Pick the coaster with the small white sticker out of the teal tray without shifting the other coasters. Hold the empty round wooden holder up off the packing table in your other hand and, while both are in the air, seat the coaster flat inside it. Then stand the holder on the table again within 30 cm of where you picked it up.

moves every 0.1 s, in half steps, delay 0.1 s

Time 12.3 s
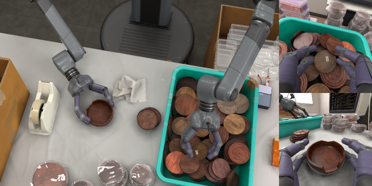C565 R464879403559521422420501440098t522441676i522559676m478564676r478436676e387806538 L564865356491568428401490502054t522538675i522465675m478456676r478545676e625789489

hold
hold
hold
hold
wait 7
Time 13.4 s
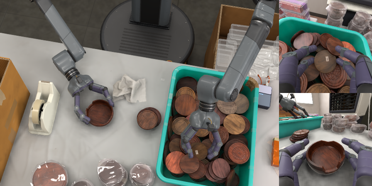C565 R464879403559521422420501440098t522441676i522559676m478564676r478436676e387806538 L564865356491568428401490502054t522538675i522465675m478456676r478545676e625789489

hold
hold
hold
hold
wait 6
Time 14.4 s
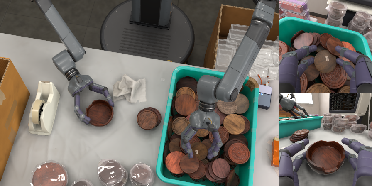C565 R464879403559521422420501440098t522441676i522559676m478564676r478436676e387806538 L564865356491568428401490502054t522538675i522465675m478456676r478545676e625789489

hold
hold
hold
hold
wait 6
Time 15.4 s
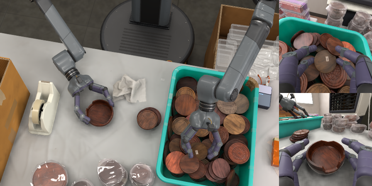C565 R464879403559521422420501440098t522441676i522559676m478564676r478436676e387806538 L564865356491568428401490502054t522538675i522465675m478456676r478545676e625789489

hold
hold
hold
hold
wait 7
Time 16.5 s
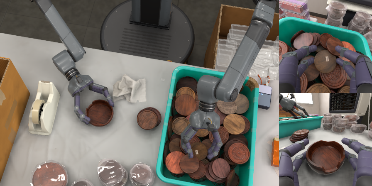C565 R464879403559521422420501440098t522441676i522559676m478564676r478436676e387806538 L564865356491568428401490502054t522538675i522465675m478456676r478545676e625789489

hold
hold
hold
hold
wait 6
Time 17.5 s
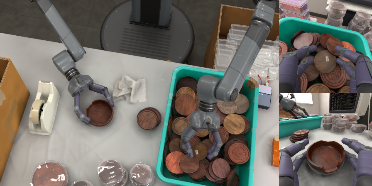C565 R464879403559521422420501440098t522441676i522559676m478564676r478436676e387806538 L564865356491568428401490502054t522538675i522465675m478456676r478545676e625789489

hold
hold
hold
hold
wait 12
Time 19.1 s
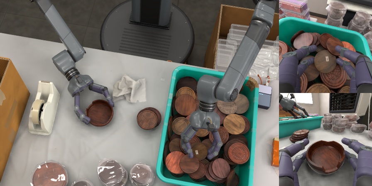C565 R464879403559521422420501440098t522441676i522559676m478564676r478436676e387806538 L564865356491568428401490502054t522538675i522465675m478456676r478545676e625789489

hold
hold
Rt500499500i500499500m500459497r500541497
Rt500499500i500497500m500485501r500515501 L502498502
Rt500505500i500489500 L502498504
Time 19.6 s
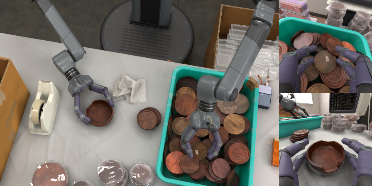C565 R463879403559521422420501440098t522441676i522558676m478564676r478436676e387806538 L564865356491568428401490502054t522538675i522465675m478456676r478545676e625789489

Rt500512500i500480499m500478500r500522500 L504496508
R500498500t500517499i500476498m500471499r500529499 L506496510
R500490500t500512499 L506498510
R500480500t500505500i500493500m500473500r500527500 L504498510
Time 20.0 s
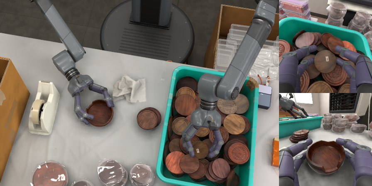C565 R464878403559521422420501440060t522456675i522535674m478565676r478435676e387806538 L565864357491568427401490502054t522538675i522465675m478456676r478545676e627789490

R500470500t500487500i500522501m500491500r500509500e492482502 L504494510
R498462500t500486501i500524502m500490500r500510500 L504488510e510488508
R498452500m500488500r500512500 L504482508
R500450502m500486500r500514500 L504476508
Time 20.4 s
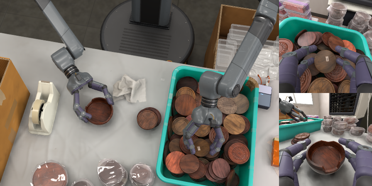C565 R463870403559521422420500440091t522444676i522555676m478565675r478435675e385802540 L566862359491568427401490502054t522538675i522465675m478456676r478545676e629787491

R500454502m500485501r500515501 L498464508
R500456500m500483501r500517501 L490448508
R500462500m500482501r500518501 L484426509502502500500
R502470502m500480500r500519500 L475414513502506498500
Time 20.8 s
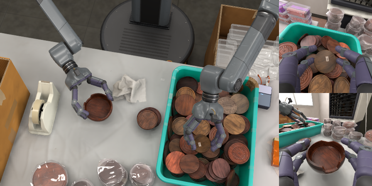C565 R463861403559521422420500440094t522443676i522557676m478565675r478435675e383799543 L564851361491568428401490503054t522538675i522465675m478456676r478545676e631784493

R502482500m500479500r500521500 L453422522506512496500
Rm500478500r500522500 L431440529508518494500
Rm500476500r500524500 L415466532510522494500e477482481
Rm500475500r500525500 L405488533510524494500e469486475
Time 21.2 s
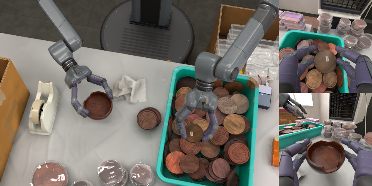C565 R464859403559521422420500440094t522443676i522557676m478565675r478435675e382799543 L550838367485573433401493515054t522538675i522465675m478456676r478545676e629779492

Rm500473500r500526500 L403498533510526492500
Rm500472499r500528499 L404498535512528491500
R500498502m500471499r500529499 L404498535512530491500
Rm500470499r500530499 L404500535512532489500
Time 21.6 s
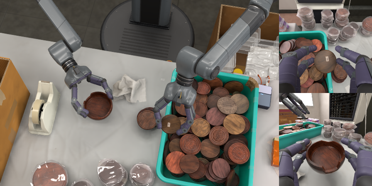C565 R464859403559521422420500440094t522443676i522557676m478564675r478435675e382799544 L529838375477579443406498535054t522538675i522465675m478456676r478545676e621778485

Rm500468499r500532499 L402498535512530489500
Rm500467498r500533498 L402496535512530491500
Rm500466498r500534498 L404498535512530491500
Rm500465498r500536498 L404500535512528491500e435494475
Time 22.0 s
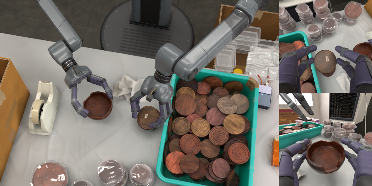C565 R463859403559521422420501440094t522443676i522557676m478564675r478436675e382799544 L507838383472585457417501556054t522538675i522465675m478456676r478545676e608778479

Rm500463497r500537497 L404498535510526492500
Rm500462497r500538497 L402498535510524494500
Rm500461497r500539497 L402498535510522494500
Rm500460496r500541496 L404498535508520494500
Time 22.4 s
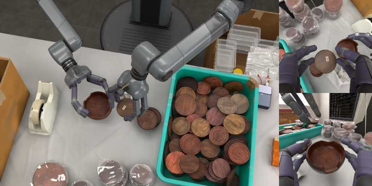C565 R463859404559521422420501440094t522443676i522557676m478564675r478436675e382799544 L485838391470590469429500571054t522538675i522465675m478456676r478545676e591778474

Rm500458496r500542496 L406498535504514496500
Rm500457495r500543495 L411502532
Rm500456495r500544495 L425512530500502500500
Rm500455495r500545495 L443524523
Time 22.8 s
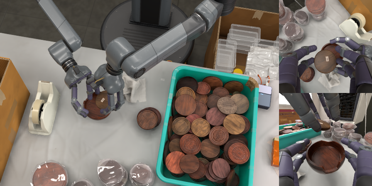C565 R463859404559521422420501440094t522443676i522557676m478564675r478436675e382799544 L466839398470592473434500575054t522538675i522465675m478456676r478545676e575778472

Rm500454494r500546494 L461528516
Rm500453494r500547494 L473524511
Rm500452494r500548494 L486514507
Rm500451494r500549494
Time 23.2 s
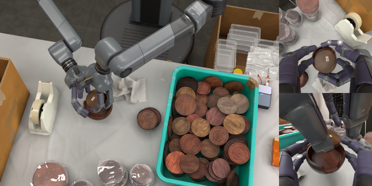C565 R463859403559521422420501440094t522443676i522557676m478564675r478436675e382799544 L459844401470592473434500575054t522538675i522465675m478456676r478545676e570780472

Rm500450493r500550493 L502498500
hold
Rm500449493
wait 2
Rr500551493
